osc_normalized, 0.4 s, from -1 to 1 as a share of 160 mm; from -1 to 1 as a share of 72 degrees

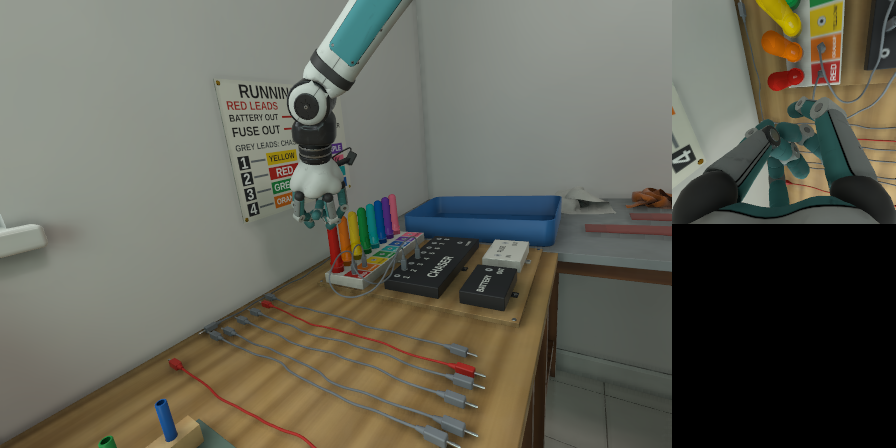R 733 -5 160, 30 -23 -93, -39 86 -34, 18, tips 0 29 99, 19 -6 146, 6 -9 116, -6 -10 116, -20 -7 146. Base. Camera 308 489 319, 59 -77 -24, -80 -58 -13

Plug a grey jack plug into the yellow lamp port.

[0.341, 0.286, -0.316, -0.119, -0.040, 0.357, 0.76, 0.000, 0.000, 0.000, 0.000, 0.000, 0.000, 0.000, 0.000, 0.000, 0.000, 0.000, 0.000, 0.000, 0.000, 0.000, 0.000, 0.000, 0.000]
